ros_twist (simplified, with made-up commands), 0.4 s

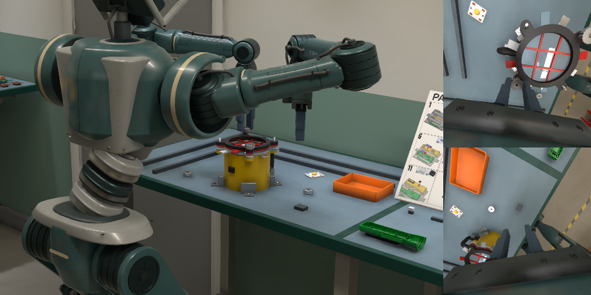R 367 -252 192, 0 0 -100, -82 -58 0, 32. L 476 0 147, 1 1 -100, -99 13 0, 25. Base. Camera -1089 -1207 659, 74 61 -28, 64 -77 1

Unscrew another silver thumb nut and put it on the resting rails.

right_twist: {linear: {x: 0.000, y: 0.000, z: 0.000}, angular: {x: 0.00, y: 0.00, z: 0.00}}
right_gripper: {position: 0.032}
left_twist: {linear: {x: 0.000, y: 0.000, z: 0.000}, angular: {x: 0.00, y: 0.01, z: 0.12}}
left_gripper: {position: 0.022}
cmd_vel: {linear: {x: 0.000, y: 0.000}, angular: {z: 0.000}}
